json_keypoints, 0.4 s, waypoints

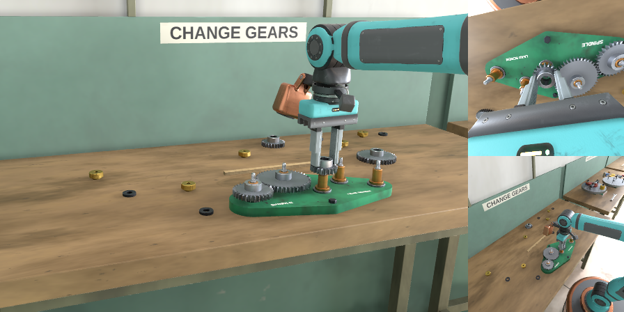R 427 -12 87, 0 0 -100, 10 100 0, 33. Base. Camera -344 660 408, 82 -49 -30, -51 -86 2
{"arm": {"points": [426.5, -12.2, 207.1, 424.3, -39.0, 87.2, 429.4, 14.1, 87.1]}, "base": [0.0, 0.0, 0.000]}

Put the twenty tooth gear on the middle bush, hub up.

{"arm": {"points": [426.1, -12.0, 177.4, 424.5, -33.8, 57.4, 428.6, 9.4, 57.3]}, "base": [0.1, 0.1, 0.000]}
